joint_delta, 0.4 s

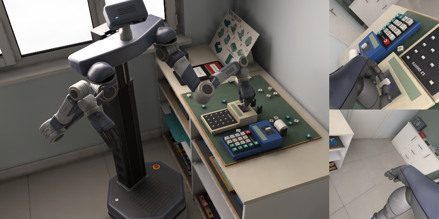R joints 104 69 -36 129 94 -109 15, 276 -365 320, 1 0 -100, 100 1 1, 96, tips 15 -12 123, 21 106 124, 4 106 125, -13 107 122, -28 104 102. L joints 0 60 84 88 -25 -110 -111, 432 416 84, 0 0 -100, -84 55 0, 2, tips 18 -34 107, 18 -56 108, 6 -45 63, -10 -43 56, -22 -42 51. Torso joints 591. Base. Camera 1314 -1035 1406, -56 55 -62, 73 68 -7

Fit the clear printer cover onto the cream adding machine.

L533513473431458490544498t501490494i504513492m500500500r500501500l501500500 B500500500
